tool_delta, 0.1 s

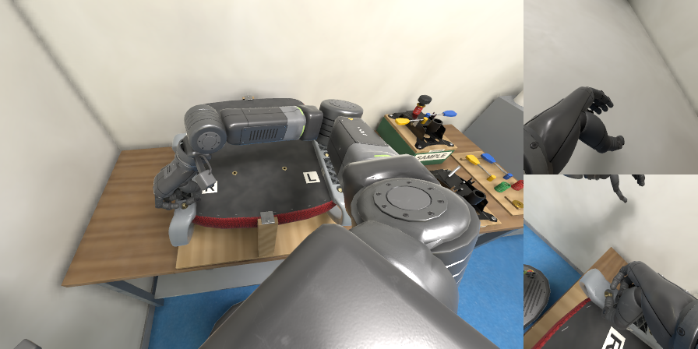R -192 442 267, 4 100 0, -95 4 -30, 7, tips 17 31 107, 18 62 108, 6 44 68, -10 42 60, -22 40 55. L -512 358 66, -59 29 75, 37 93 -6, 60, tips 15 -9 124, 21 -84 125, 4 -84 125, -13 -85 121, -28 -87 109. Base. Head -43 50. Camera 710, 0 77 64, 100 0 0

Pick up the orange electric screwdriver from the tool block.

R500500500500500500501t500500500i500501500m500500505r500500502l500500502 L500500500500500500499t501499500i500500500m500499499 B500500500
